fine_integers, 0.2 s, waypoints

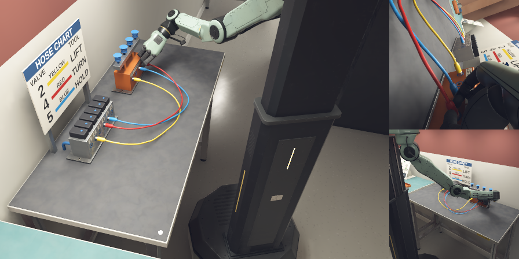R 528 453 57, 8 59 -80, -90 39 19, 2, tips 28 40 128, 25 69 130, 8 54 76, -14 52 67. Base. Camera -889 511 976, 71 -16 -69, -18 -98 5
52848,45256,5726,-13911,22600,6771,157,2822,4049,12797,2493,6857,13035,834,5374,7566,-1416,5188,6718,0,0,0

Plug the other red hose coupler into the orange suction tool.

52866,45084,5610,-13845,22645,6773,51,2639,6380,11499,2938,4602,11485,833,5423,7527,-1415,5185,6726,18,0,9
